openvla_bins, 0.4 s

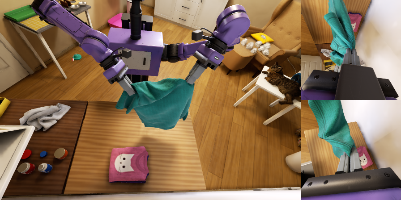R -76 -37 549, 53 74 41, -17 57 -80, 7. L 150 -77 506, -47 75 47, 11 57 -81, 2. Base. Camera 883, 10 -56 -82

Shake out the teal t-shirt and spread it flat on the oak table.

125 103 98 130 88 142 19 132 130 136 128 128 128 2 128 128 128
